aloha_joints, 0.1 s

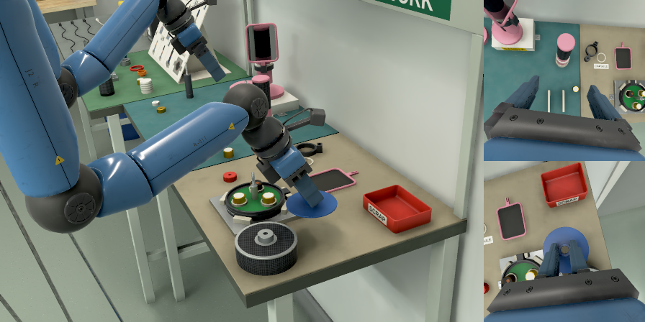R joints -19 0 101 -11 -73 -158, 527 -107 84, 49 -2 -87, -6 -100 -1, 24. L joints 23 5 117 16 -97 153, 514 337 205, 48 -9 -87, -17 -99 1, 94. Torso joints 755. Base. Camera 118 -891 616, 30 84 -46, 92 -38 -8
[0.407, 0.085, 2.051, 0.276, -1.695, 2.663, 1.00, -0.324, -0.001, 1.757, -0.186, -1.276, -2.749, 0.25, 0.755, 0.000, 0.000, 0.000]

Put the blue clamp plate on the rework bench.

[0.407, 0.085, 2.051, 0.275, -1.695, 2.663, 1.00, -0.264, 0.008, 1.653, -0.170, -1.173, -2.779, 0.01, 0.755, 0.000, 0.000, 0.000]
